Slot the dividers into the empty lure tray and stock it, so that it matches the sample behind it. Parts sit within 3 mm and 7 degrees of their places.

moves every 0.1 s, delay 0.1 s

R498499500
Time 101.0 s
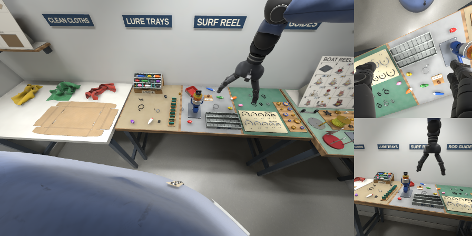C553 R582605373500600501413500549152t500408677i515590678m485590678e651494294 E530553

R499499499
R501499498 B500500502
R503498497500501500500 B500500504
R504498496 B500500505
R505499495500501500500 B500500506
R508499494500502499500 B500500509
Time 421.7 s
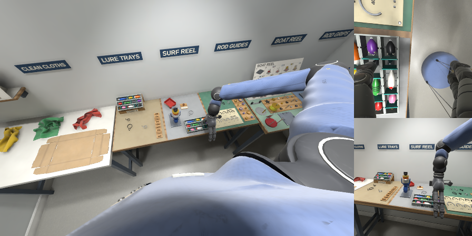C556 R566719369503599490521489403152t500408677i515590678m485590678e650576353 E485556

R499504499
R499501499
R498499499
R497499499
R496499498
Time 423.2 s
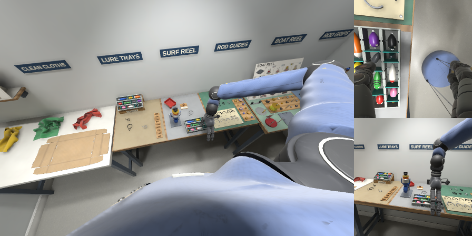C556 R560713369503599490521490403152t500408677i515590678m485590678e648574356 E485556

R497495499
hold
hold
hold
R501501499
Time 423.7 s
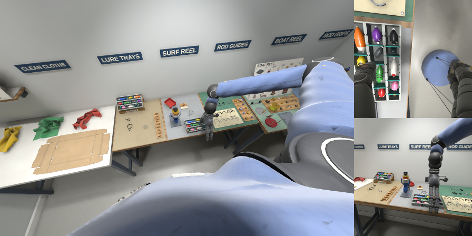C556 R559712368503599490521489403152t500408677i515590678m485590678e647574357 E485556

R503503499
R504503499
R504502499
R504502500
R504503500
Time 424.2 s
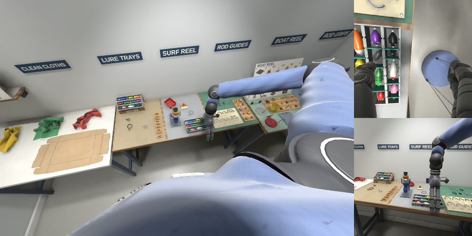C556 R561714369503599490521489403152t500408677i515590678m485590678e648574356 E485556

R503503500500501500500
R503503500
R504503499
R504503499
R504503499
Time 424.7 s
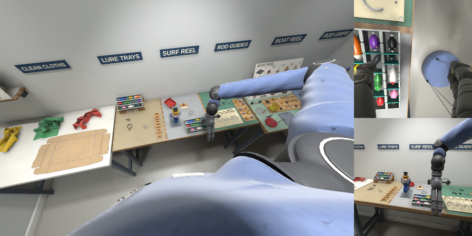C556 R564716369503599489520489403152t500408677i515590678m485590678e650575355 E485556

R504503499
R502505499
R500508499
R499507499
R499504500
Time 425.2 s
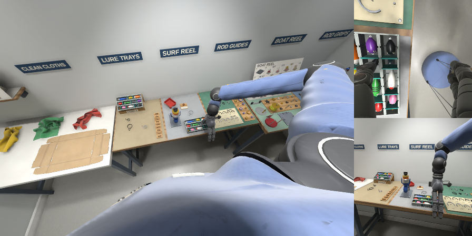C556 R565720369503599489520489403152t500408677i515590678m485590678e649577354 E485556

hold
R499500499500500501500
hold
R498499499t500500499
hold
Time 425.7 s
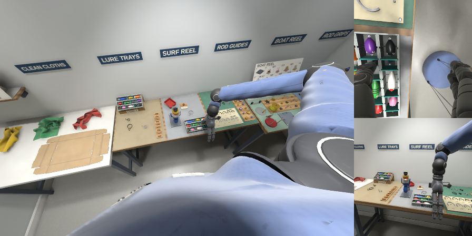C556 R565721370502599490520490403152t500408677i515590678m485590678e650577354 E485556

R498499499
R498499499t500499500
R498499499
R498499499
hold
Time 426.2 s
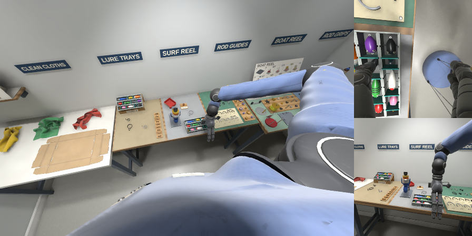C556 R564721370502599490520490403152t500407676i515590678m485590678e649577354 E485556

R499496499t500501500
R498491499
R491482497
R485476495
R487481496
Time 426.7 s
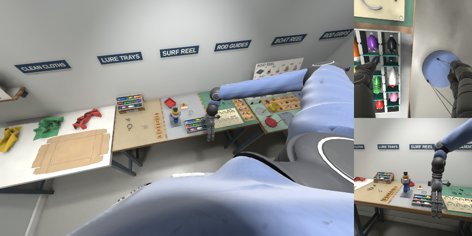C556 R562716369502599490520490403152t500408676i515590678m485590678e649575355 E485556

R493490498
R497496498
hold
hold
hold
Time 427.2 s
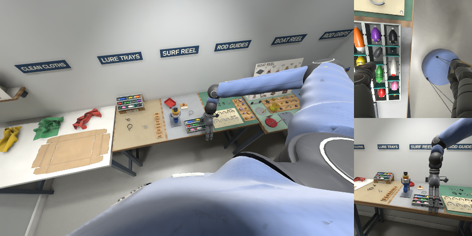C556 R559712368502599489521489403152t500408676i515590678m485590678e648575356 E485556

R497498511498500499500t500509500i500492500m500491500e490497509
R494499523495500498500t500513500i500488500m500488500
R493499526493499498500t500512500i500489500m500488500
R494499521493499498500t500509500i500489500m500489500
R496498513t500507500i500489500m500489500
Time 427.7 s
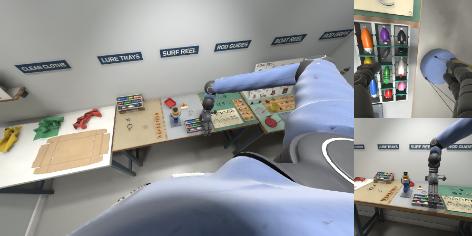C556 R557712377504598481521481404134t500421677i515578678m485578678e640574363 E485556

R499498505t500506500i500489500m500489500
R500498500t500506500i500489500m500489500
Rt500506500i500489500m500489500
Rt500507500i500489500m500489500
Rt500508500i500489500m500489500
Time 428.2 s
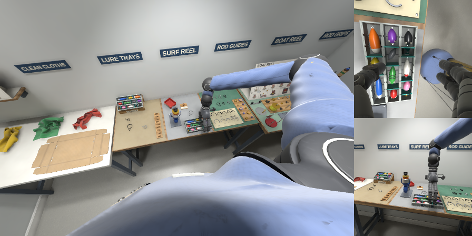C556 R557712380505598480521479404108t500431677i515562678m485561678e639575364 E485556

Rt500509500i500489500m500488500
Rt500509500i500489499m500489499
Rt500509500i500495500m500495500
Rt500509500i500495499m500496499
Rt500509500i500497499m500498499
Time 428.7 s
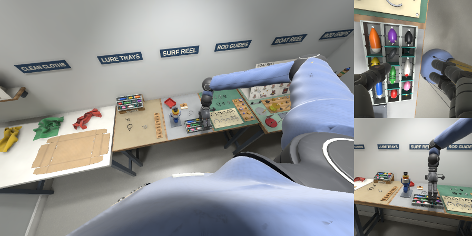C556 R557712380505598480521479404082t500443677i515548678m485548678e639574364 E485556

Rt500501500i500498500m500498500
Rt500508499i500492498m500492498
Rt500504498i500500499m500500499
Rt500510499i500494499m500494499
Rt500500499i500503500m500504500
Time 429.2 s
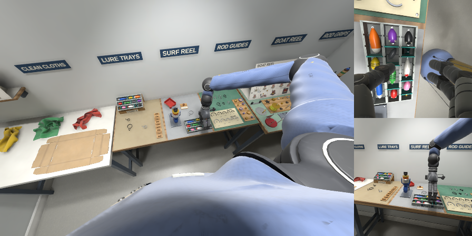C556 R557712380505598480521479404067t500453676i515543676m485543676e639575364 E485556

Rt500499500
hold
R499501501499507500500
R499504503498518500500
R499506504498523500500
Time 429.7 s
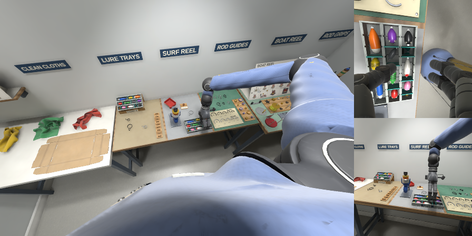C556 R557713380503598478513478403069t500453675i515545676m485546676e639576363 E485556

R500506504498524501500
R500506504498524501500e509504492
R499506504498524501500
R498507503499517501500
R500509500
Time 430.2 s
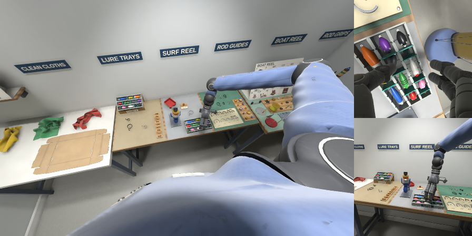C556 R556717383492597475471474408069t500453675i515545676m485546676e643579359 E485556

R499507499500501500500
R499505498
R500503498
R500500497
R501499496500495500500
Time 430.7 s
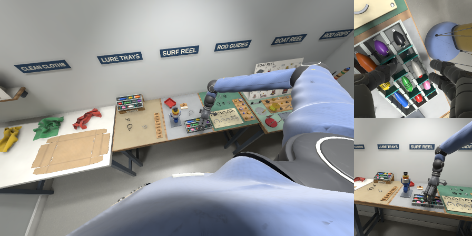C556 R556720383491596475468474409069t500454675i515545676m485546676e643580359 E485556

R502499496500489500500t500499500
R502499497500486500500
R502499497500485500500
R502499497500485500500
R503499497499484500500
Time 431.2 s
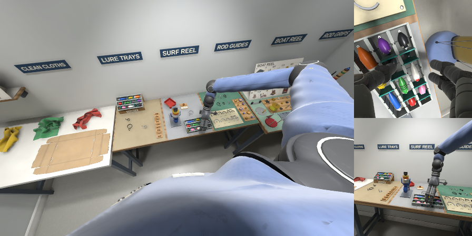C556 R558720382496597475489474404070t500453675i515545676m485546676e640579361 E485556

R503499498499484499500
R502500498500485499500
R502500498500485500500
R502500498499484500500e490497508
R502500498499489499500
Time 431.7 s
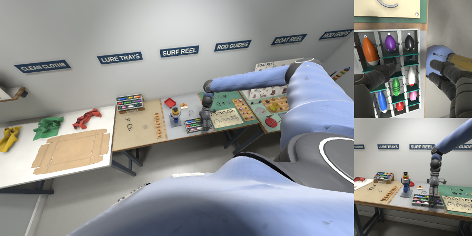C556 R560720382504597475516475405070t500452675i515545676m485546676e636578365 E485556

hold
R500497498499499500500t500501500
R500494499
R496486498
R490477495
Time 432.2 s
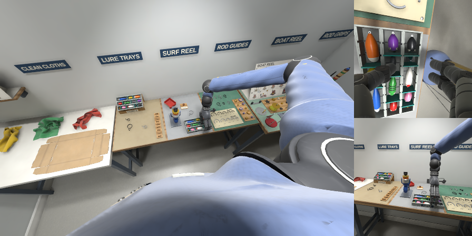C556 R560719382506597475523474406069t500453675i515545676m485546676e636576365 E485556

R490479495
R494487497
hold
R499498499
hold
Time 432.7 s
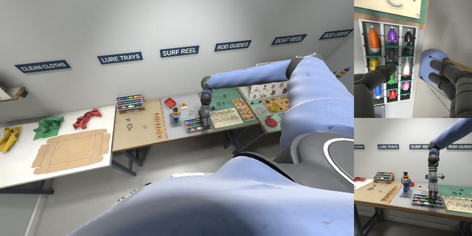C556 R557712380506596474523474406069t500453675i515545676m485546676e636574366 E485556

R499498499
hold
R500500499501501500500
R501502500501503500500
R502503501500504499500
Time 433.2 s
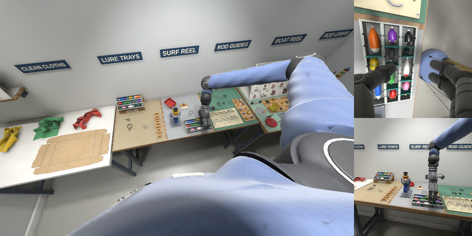C556 R557712380506597475522474406069t500453675i515545676m485546676e637575365 E485556

R502503501500504499500
R501503501501504500500
R501503500501504500500
R502502500500504500500
R502503500500505500500
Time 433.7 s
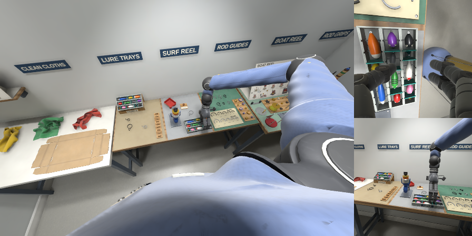C556 R558715382504597475514474404069t500453675i515545676m485546676e637576364 E485556

R501503501501505500500
R501503501501504500500
R501505500
R500508499500501500500
R499508499
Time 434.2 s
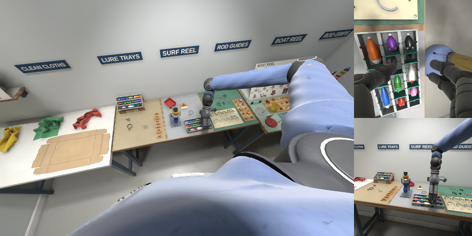C556 R559718382503597475508475404069t500453675i515545676m485546676e638578363 E485556

R499505499
R500502498
R500501497t500499500
R501500497500496500500e497498503
R502499497500491500500
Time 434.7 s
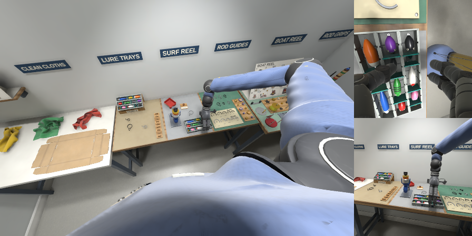C556 R560720382503597475508475404069t500453675i515545676m485546676e637578364 E485556

R502499498500489500500
R502499499500488499500
R502499499500487499500
R502499499499488500500
R501499498499494500500t500501501
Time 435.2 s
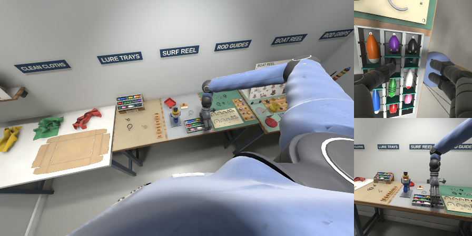C556 R561720382508597477529475408070t500452675i515545676m485546676e635577366 E485556

R498499497500503499500
R496499497500508499500
R495500497499509500500
R497500497499506500500
R498500497500503500500
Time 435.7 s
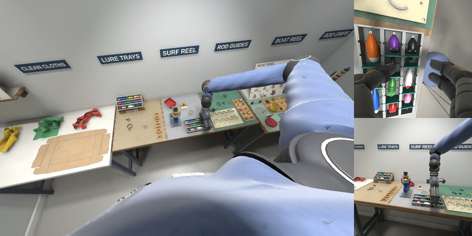C556 R560720382507597476522475406070t500452676i515545676m485546676e635578365 E485556

R499497498
R499494499
R496486498t500501499
R491477495t500500499
R490479495
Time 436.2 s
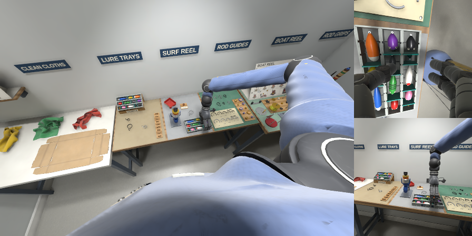C556 R559716381506597476521475405069t500454675i515545676m485546676e636575365 E485556

R493487497
R497494499
hold
hold
R491499507501500500500e492498506
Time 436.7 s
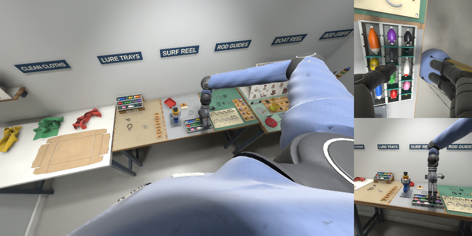C556 R557712380506597476521475406069t500453675i515545676m485546676e636574366 E485556

R483499515502500501500
R480499518503499501500
R484500514503499501500
R490499508
R495499503
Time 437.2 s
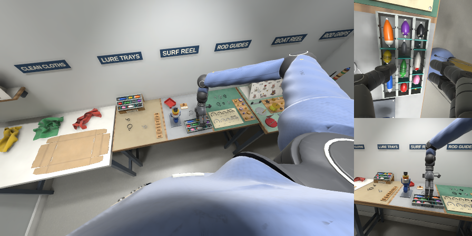C556 R549712388505598479522479405069t500453675i515545676m485546676e630575370 E485556

hold
hold
hold
R501499501499500500500
R504500502
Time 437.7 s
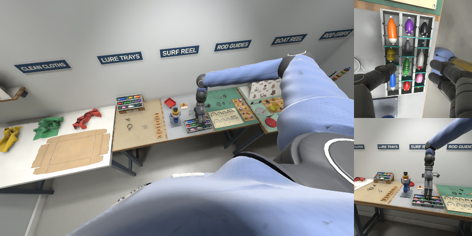C556 R549712389505598479522478405069t500453675i515545676m485546676e629575370 E485556

R505500502498500499500
R505500502498501499500
R504500503498501499500
R504500502498500499500
R504500502498500500500
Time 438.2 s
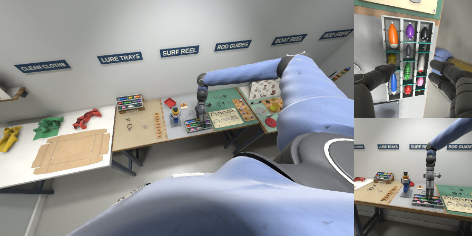C556 R552713391506597475521474406069t500453675i515545676m485546676e628575370 E485556

R504500502498500500500
R505500502498500499500
R504500502498500499500
R504500503498500500500e495497504
R504501502498500500500e494494505
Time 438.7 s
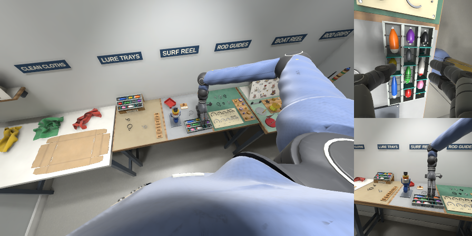C556 R555714392506595471521470407069t500453675i515545676m485546676e627575371 E485556

R502504501e493496505
R500507500e492499505
R500507499e493501504
R499504499e497503501
hold
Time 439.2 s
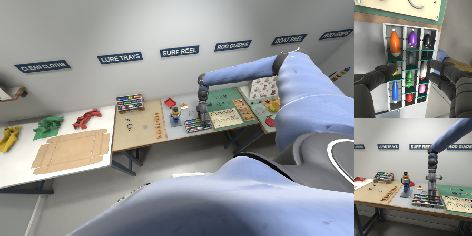C556 R555718393506595470521469407069t500453675i515545676m485546676e625573373 E485556

hold
R500499498
R500500498
R500500497
hold
hold
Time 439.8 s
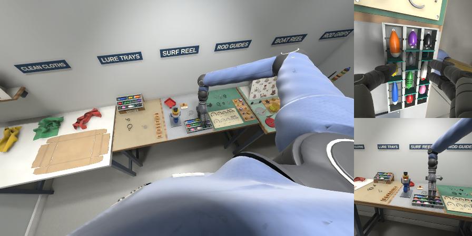C556 R555718393506595470521469407069t500453675i515545676m485546676e625574373 E485556

hold
R499496499
R497492498t500500501
R488485493
R480480488
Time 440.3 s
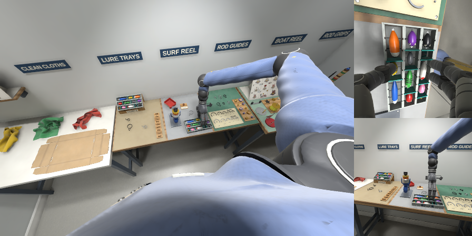C556 R555716392506595470521469407069t500453675i515545676m485546676e625573373 E485556

R482483490
R491491495
R497497498t500500499
hold
hold
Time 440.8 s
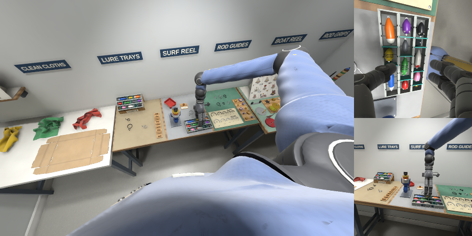C556 R549711389506595470521469407069t500453675i515545676m485546676e624572374 E485556

R499498499
hold
R500500499502500500500
R502502500503501500500
R503503500504502500500
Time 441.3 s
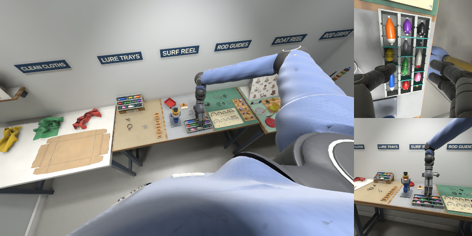C556 R549712389506596472520471406069t500453675i515545676m485546676e625572373 E485556

R502503501504502500500
R502503501504502501500
R502503500504502501500
R503503500504501500500
R502503500504501500500
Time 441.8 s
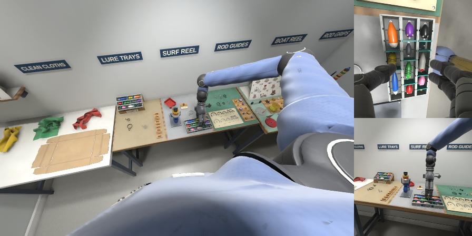C556 R551714390505598479518478404069t500453675i515545676m485546676e629572371 E485556

R502504500504502501500
R502504500503502501500
R502506500
R500508499501500500500
R499507499501500500500
